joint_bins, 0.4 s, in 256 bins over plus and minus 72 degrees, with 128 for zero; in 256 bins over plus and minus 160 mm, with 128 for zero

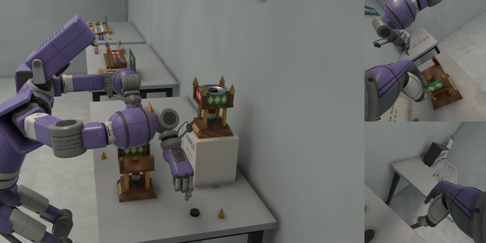R joints 149 68 -114 84 63 -93 92, 537 -528 171, 1 1 -100, 19 -98 -1, 24, tips 15 20 125, 15 74 125, 6 43 74, -10 40 66. L joints 120 10 -75 97 89 -65 2, 432 -173 184, 0 -5 -100, -8 100 -5, 6, tips 15 -32 124, 16 -62 125, 7 -44 68, -10 -40 61. Torso joints 339. Base. Camera 278 -1486 833, 23 89 -40, 97 -24 2

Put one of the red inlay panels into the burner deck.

129 128 128 128 128 127 127 65 128 128 128 128 128 128 128 128 128 128 128 128 131 154 129 149 128 127 142 19 128 128 128 128 128 128 128 128 128 128 128 129 125 128 128 128
